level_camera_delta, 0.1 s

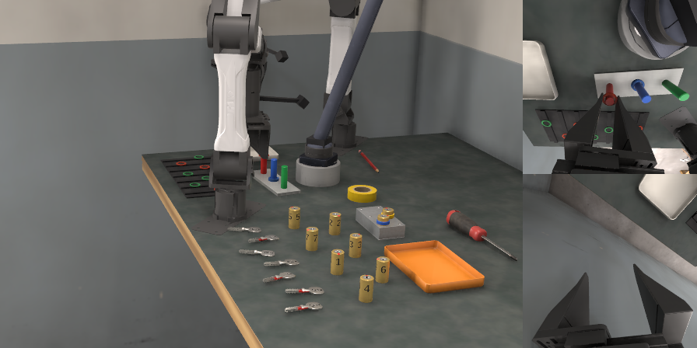R -19 505 2231, -11 99 2, -49 -3 -87, 75. L 18 573 1905, -1 100 -1, 14 -1 -99, 23. Camera 1481, 1 31 95, 100 -2 0

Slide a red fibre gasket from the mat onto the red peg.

L500506499500500500490
